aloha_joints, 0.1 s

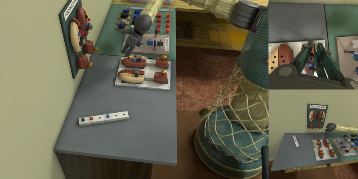R joints 106 100 74 124 -118 -95 98, 498 -680 111, 11 -41 -91, -97 -26 0, 14. Torso joints 590. Base. Camera 1328 98 953, -53 -46 -71, -66 75 2
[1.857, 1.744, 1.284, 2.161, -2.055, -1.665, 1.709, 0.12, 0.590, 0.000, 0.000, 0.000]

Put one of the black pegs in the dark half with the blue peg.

[1.856, 1.756, 1.285, 2.165, -2.058, -1.665, 1.702, 0.00, 0.590, 0.000, 0.000, 0.000]
